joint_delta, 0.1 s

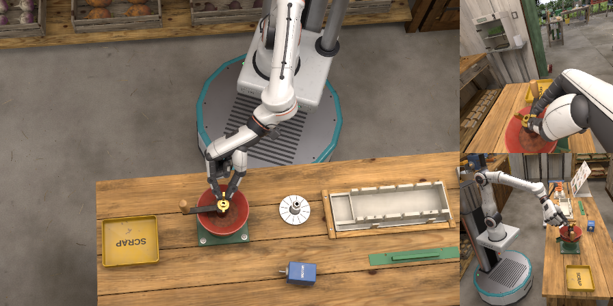R joints -11 -5 110 -69 48 123, 699 6 193, 70 20 -68, 27 -96 0, 0, tips 21 57 176, 23 78 178, 9 64 89, -14 61 80, -31 60 72. Torso joints 343. Base. Camera 1255 158 1764, -39 -10 -91, -30 95 3

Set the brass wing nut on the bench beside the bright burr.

R489482491512528467500t503517494i503483494m500499500r500500500l501500500 B500500500
